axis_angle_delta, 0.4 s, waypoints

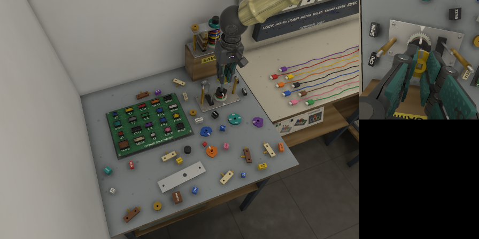R 747 -325 956, 0 0 -100, 52 86 0, 15. Base. Camera 396 246 1679, 39 -38 -84, -71 -70 -2

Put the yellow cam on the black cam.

position: -0.1 0.0 -5.2; rotation: -0.32 0.95 -0.08 0.1; gripper: 0.9
base: 0.0 0.0 0.0
